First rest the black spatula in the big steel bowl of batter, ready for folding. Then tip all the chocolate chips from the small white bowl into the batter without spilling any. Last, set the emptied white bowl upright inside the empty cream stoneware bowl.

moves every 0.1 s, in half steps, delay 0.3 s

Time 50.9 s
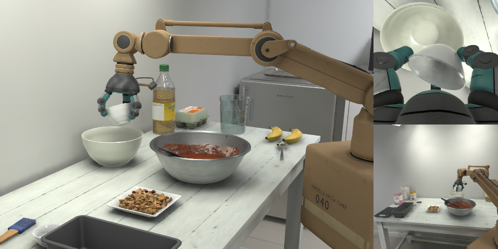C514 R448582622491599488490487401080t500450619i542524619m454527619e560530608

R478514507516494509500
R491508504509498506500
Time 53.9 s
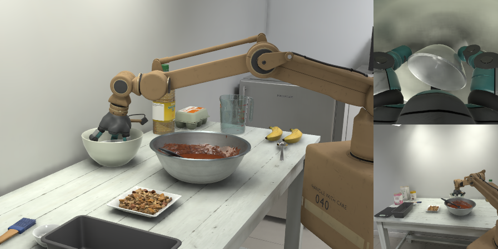C514 R441611625479597512499512401085t500447619i544525619m453527619e557536604

R503412498t500499500i502501500m499500500
R509404496m502499500
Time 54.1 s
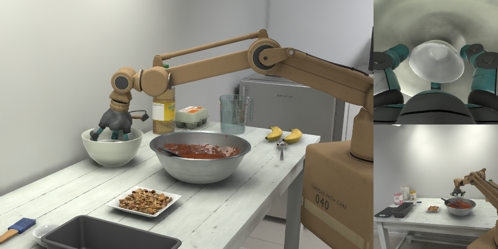C514 R441607624479597512499512401095t500442619i549528620m449530620e559533604

R513404494
R516416492m502499500
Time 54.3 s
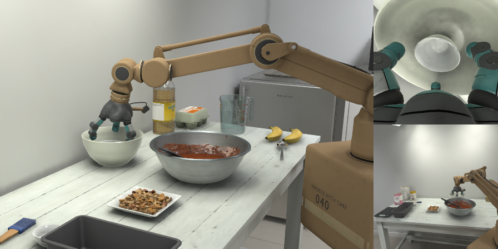C514 R442599624479597512499512401108t500436619i555532619m443533619e560529604

R516434492
R513456494
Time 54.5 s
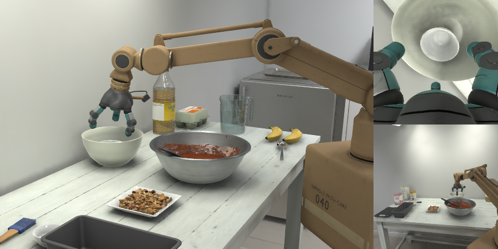C514 R442590624479597512499512401107t500436619i555532619m444532619e561525603

R507474496
hold
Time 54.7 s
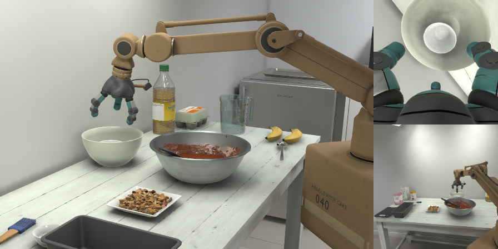C514 R444581623479597512499512401106t500437619i555532620m445532619e564521603

hold
hold
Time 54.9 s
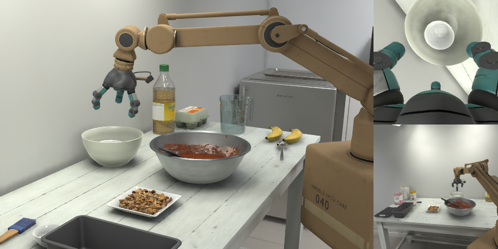C514 R446576622479597512499512401106t500437619i555532620m445532619e565517602

hold
hold
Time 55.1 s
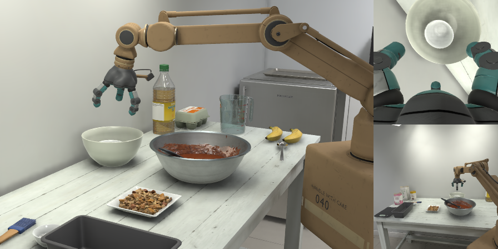C514 R446574622479597512499512401105t500437619i555532620m445532619e565517602

hold
hold
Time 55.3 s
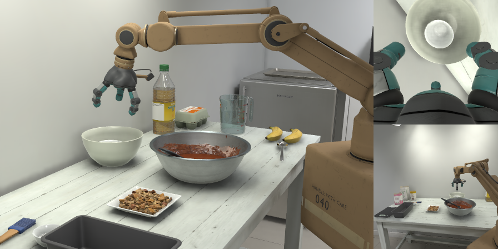C514 R446574622479597512499512401105t500437619i555532620m445532619e565517602

hold
hold
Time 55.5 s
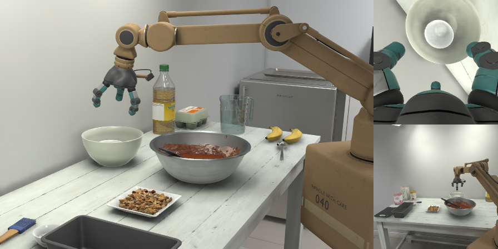C514 R446574622479597512499512401105t500437619i555532620m445532619e565517602

hold
hold
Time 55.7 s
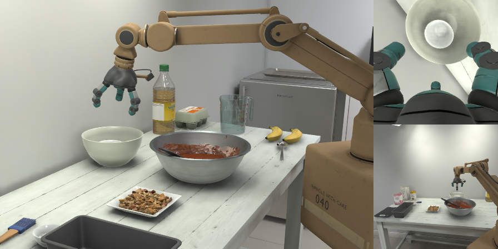C514 R446574622479597512499512401105t500437619i555532620m445532619e565517602

hold
hold
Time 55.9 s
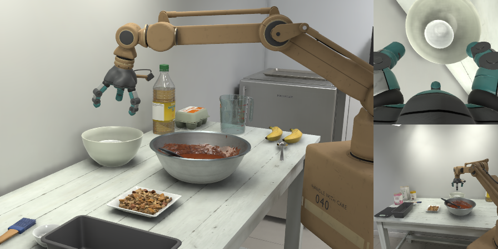C514 R446575622479597512499512401105t500437619i555532620m445532619e565517602

hold
hold
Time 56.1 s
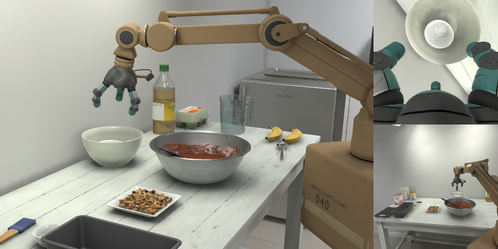C514 R446575622479597512499512401105t500437619i555532620m445532619e565517602

hold
hold
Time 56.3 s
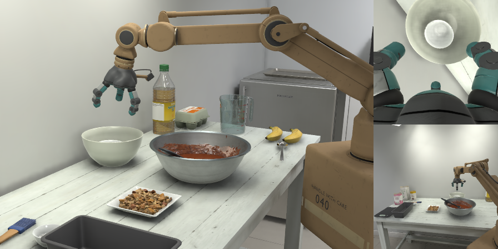C514 R446575622479597512499512401105t500437619i555532620m445532619e565517602

done
